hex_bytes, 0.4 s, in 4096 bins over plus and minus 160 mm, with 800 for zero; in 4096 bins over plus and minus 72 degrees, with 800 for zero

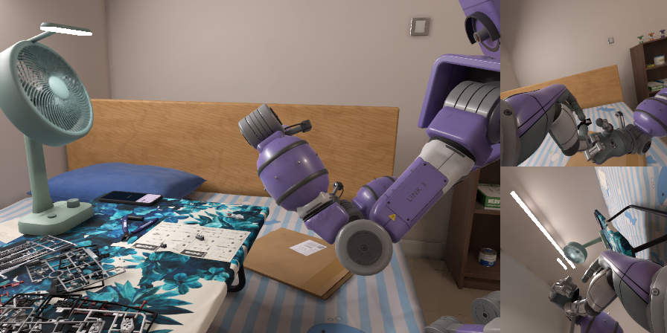R 115 237 945, -26 -84 -47, -96 26 7, 26, tips 15 18 125, 15 75 126, 6 44 74, -10 40 66. L 110 214 937, 40 82 41, 3 44 -90, 4, tips 16 -30 106, 19 -54 108, 6 -44 66, -10 -42 59. Camera 563, 0 24 97, 100 -1 0

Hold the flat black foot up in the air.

7FD7FD8417F48237EFC277FE8128018017EC8008008008008008008008078007FF800800800FDF800800800800800800800800800800800800
